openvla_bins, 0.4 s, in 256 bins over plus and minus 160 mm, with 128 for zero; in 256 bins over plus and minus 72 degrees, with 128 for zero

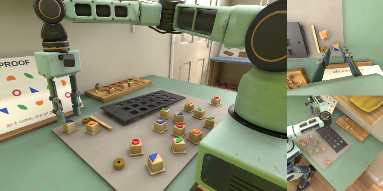R -228 51 506, 1 94 35, -54 30 -78, 41. Base. Camera 301, 0 -93 -36

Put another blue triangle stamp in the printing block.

125 131 126 128 128 128 76 128 128 128
